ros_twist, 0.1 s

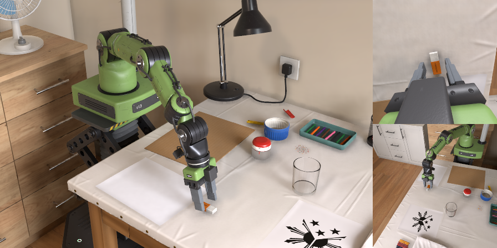R 575 -208 777, 20 1 -98, 3 -100 0, 50. Camera 1292 -1165 1708, -55 67 -49, 78 63 -1

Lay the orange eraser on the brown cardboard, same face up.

twist: {linear: {x: 0.001, y: 0.002, z: -0.027}, angular: {x: 0.00, y: 0.00, z: 0.00}}
gripper: {position: 0.050}
